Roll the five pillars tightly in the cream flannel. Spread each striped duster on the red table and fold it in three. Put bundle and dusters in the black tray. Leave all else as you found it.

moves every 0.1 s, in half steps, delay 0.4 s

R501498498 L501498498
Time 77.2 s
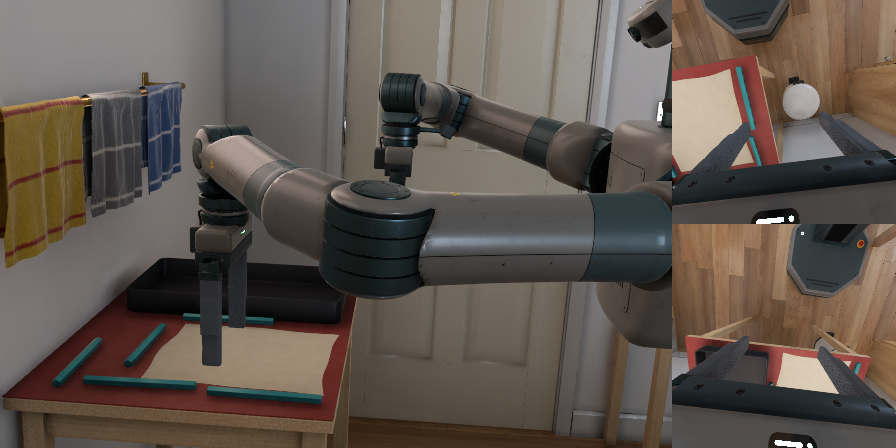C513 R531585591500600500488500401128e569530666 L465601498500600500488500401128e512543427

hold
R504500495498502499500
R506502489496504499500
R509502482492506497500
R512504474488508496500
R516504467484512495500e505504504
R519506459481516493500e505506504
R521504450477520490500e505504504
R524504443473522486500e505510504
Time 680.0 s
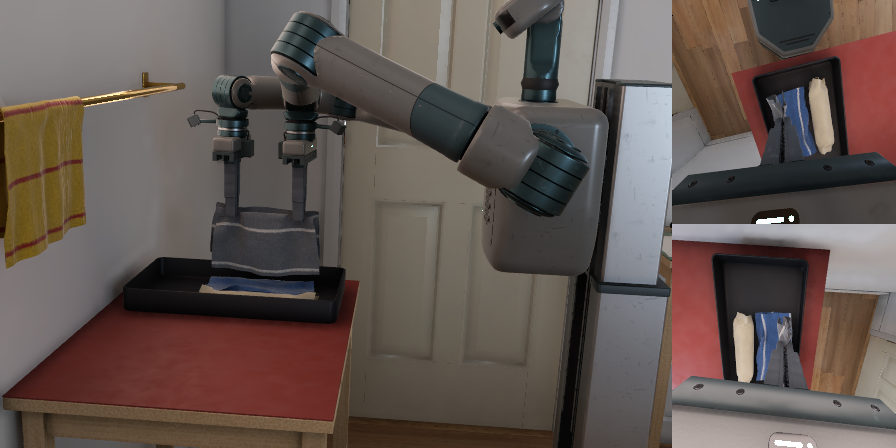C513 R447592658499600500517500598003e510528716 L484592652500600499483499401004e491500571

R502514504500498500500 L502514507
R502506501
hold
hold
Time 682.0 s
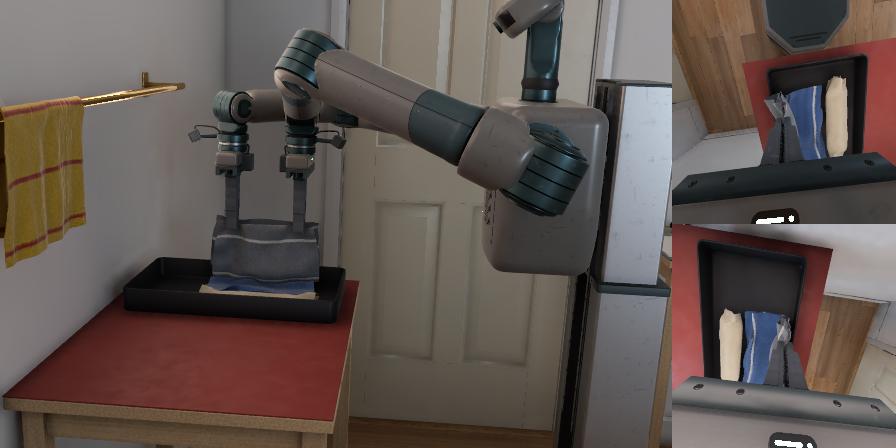C513 R447600664500600499510501599003e512533719 L484600660500600500490500400004e492506579

R501530483 L501530483
R499530472 L499530472e488514486
R497528465e481512475 L497530465e487510480
R498530463 L497530462e486512479
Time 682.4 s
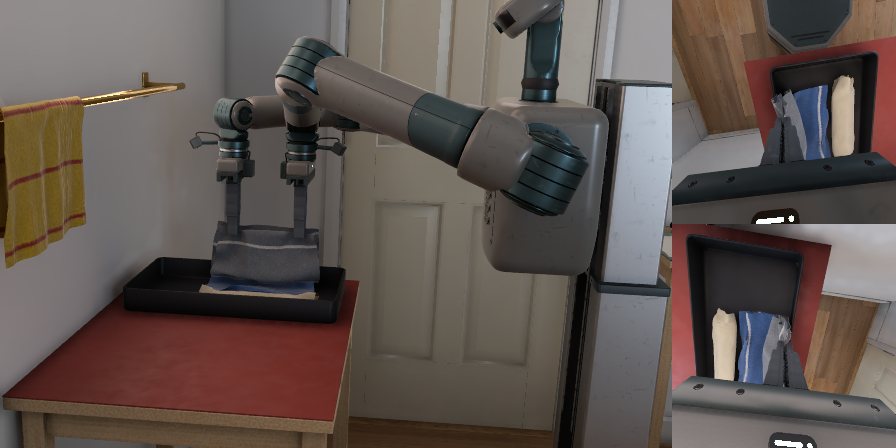C513 R447605666500600499510501599003e513536721 L485605662500600500490500401004e492511582

R498530463 L498530463e486512479
R498530463 L500530464e486514479
R499530466 L497530465e486514479
R499530466 L498530463
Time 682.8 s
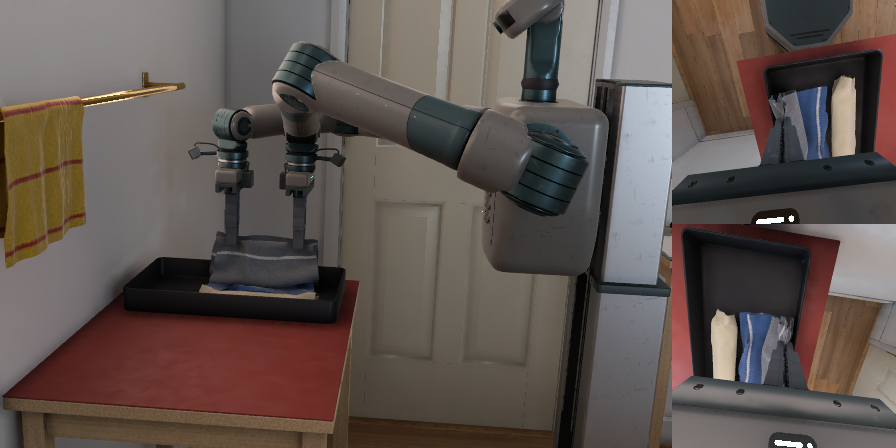C513 R446611662500600500510500599003e510538718 L484611658499600500490500401004e490512578

R497530465 L499530466
R497530465 L499530466
R499528466 L499530466
R499528466 L499530466
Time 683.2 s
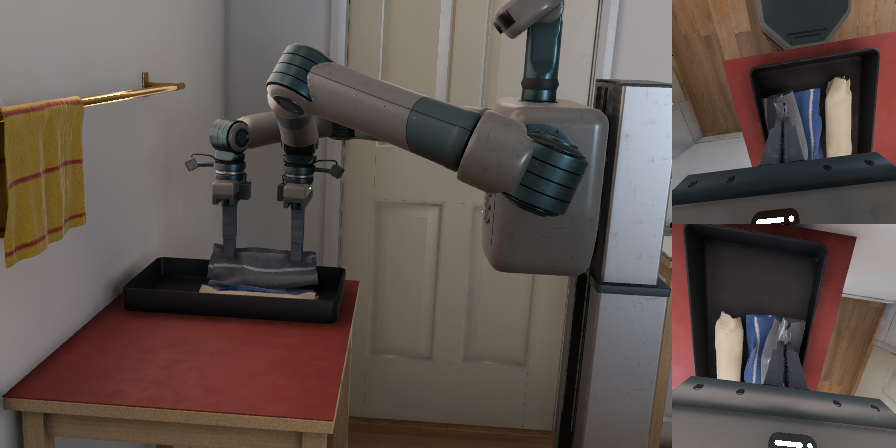C513 R446616657500600500510500599003e508541714 L483616653500600500490500401004e488513575

R499528466 L499528466
R499528469 L499526469
R499526472 L499526472
R498522476 L500522477
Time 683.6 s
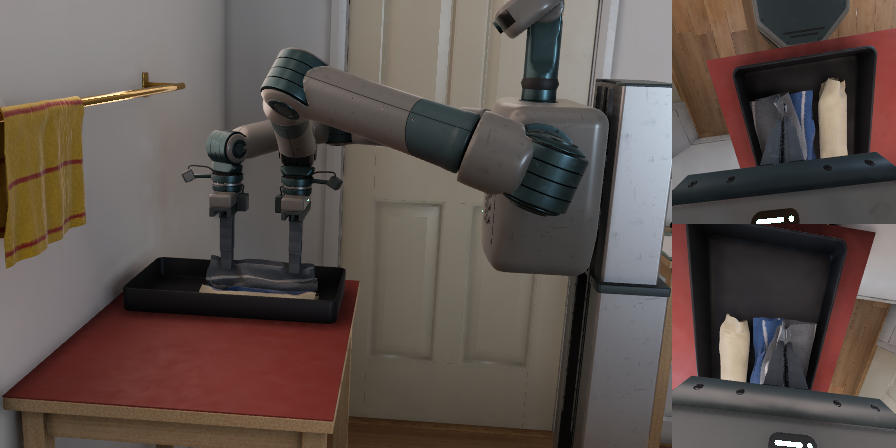C513 R445621652500600500510500599003e506543711 L483621648500600500490500400004e486514572

R499520482 L500520480e495510491
R499516484 L501516483
R501512488 L500512487
hold
